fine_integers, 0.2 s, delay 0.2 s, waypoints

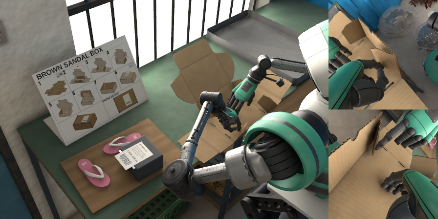R 408 -183 842, 9 -11 -99, 1 99 -11, 70, tips 15 4 125, 21 89 125, 4 90 125, -12 90 122, -27 92 108. L 357 -13 854, 3 11 -99, 15 98 11, 0, tips 32 -78 95, 28 -111 122, 5 -40 64, -10 -38 59, -22 -37 54. Base. Camera -189 792 1867, 54 -48 -69, -66 -75 1
40770,-18333,84244,25,30471,-1737,7021,1527,431,12453,2112,8948,12504,395,8956,12542,-1211,9013,12193,-2746,9171,10833,35743,-1283,85386,2407,31103,1673,0,3244,-7796,9483,2815,-11053,12150,531,-3992,6398,-1003,-3775,5852,-2191,-3734,5420,0,0,0

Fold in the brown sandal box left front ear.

40673,-18437,83285,64,30559,-2131,7499,1521,433,12453,2149,10004,12396,393,8939,12540,-1213,8997,12193,-2773,9236,10767,35668,-1352,85331,2488,31097,1694,0,3281,-7773,9571,2929,-11376,12056,529,-3905,6482,-1012,-3783,5912,-2167,-3738,5407,-17,57,11
